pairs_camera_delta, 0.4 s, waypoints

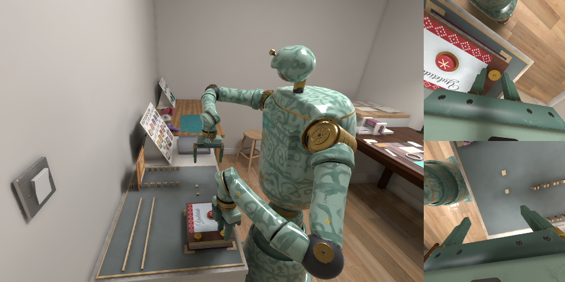R -19 90 1016, -5 91 42, -99 0 -13, 110. L 42 314 735, -5 91 41, 46 39 -80, 34. Base. Camera 1462, 5 -91 -42

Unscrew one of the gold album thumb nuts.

R: position x=+0 y=+0 z=+0 | L: position x=+0 y=+0 z=+1 rotation rx=-2.7 ry=+50.1 rz=+22.7 | base forward=+0 left=+0 turn_left=+0.0
